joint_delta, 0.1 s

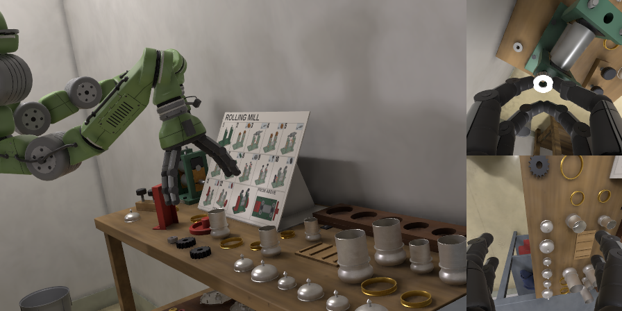R joints 45 -25 93 56 120 148 74, 380 -499 184, 15 -15 -98, 99 1 15, 126, tips 18 -74 147, 18 74 147, -18 74 147, -18 -74 147. L joints -1 48 46 11 46 -137 81, 665 210 188, -5 9 -99, -86 -51 0, 16, tips 19 14 145, 18 -18 145, -18 -5 145, -18 4 145. Torso joints 701. Base. Camera -134 -1593 430, 47 87 -16, 85 -50 -17

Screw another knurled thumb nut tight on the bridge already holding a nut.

Ri500500500m500500500r500500500 L499491505506497503496485t500468481i500545470m500541465r500459464 B500500500
